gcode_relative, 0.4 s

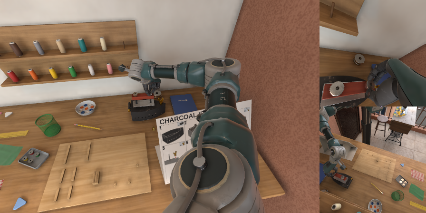R 465 -601 175, 0 0 -100, 6 -100 0, 16, tips 13 32 123, 24 64 125, 5 64 124, -10 42 56, -22 42 51. Base. Head -60 45. Camera 96 -76 704, 36 -61 -71, -86 -51 0

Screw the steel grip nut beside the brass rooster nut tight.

G91 G1 X0.2 Y-0.1 Z0.4 A-0.3 B-0.4 C-18.1 S0.3
M100 (index) -0.2 -1.7 -0.9
M100 (middle) 0.8 1.4 0.8
M100 (base) -0.1 0.1 0.0
